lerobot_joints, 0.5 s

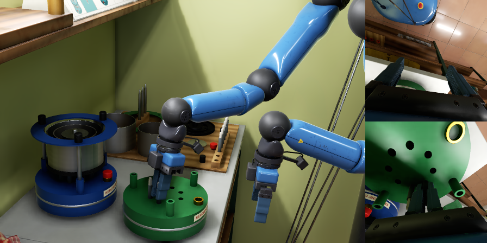R joints -43 41 51 0 -80 1, 541 215 104, 15 14 -98, -67 74 1, 12. L joints 6 -25 135 0 -106 -6, 281 235 100, 6 0 -100, 0 100 0, 94. Torso joints 731. Base. Camera 429 1271 719, 5 -93 -36, -100 -8 5
{"right_j1.pos": -43.0, "right_j2.pos": 41.3, "right_j3.pos": 51.0, "right_j4.pos": 0.1, "right_j5.pos": -80.4, "right_j6.pos": 0.9, "right_grip.pos": 12, "left_j1.pos": 5.7, "left_j2.pos": -25.4, "left_j3.pos": 135.0, "left_j4.pos": 0.3, "left_j5.pos": -106.3, "left_j6.pos": -5.9, "left_grip.pos": 100, "t1.pos": 730.8, "forward.pos": 0.0, "left.pos": 0.0, "turn_left.pos": 0.0}

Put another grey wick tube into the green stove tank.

{"right_j1.pos": -43.0, "right_j2.pos": 41.3, "right_j3.pos": 51.0, "right_j4.pos": 0.1, "right_j5.pos": -80.4, "right_j6.pos": 1.0, "right_grip.pos": 28, "left_j1.pos": 5.8, "left_j2.pos": -25.5, "left_j3.pos": 135.1, "left_j4.pos": 0.3, "left_j5.pos": -106.2, "left_j6.pos": -5.9, "left_grip.pos": 100, "t1.pos": 730.8, "forward.pos": 0.0, "left.pos": 0.0, "turn_left.pos": 0.0}
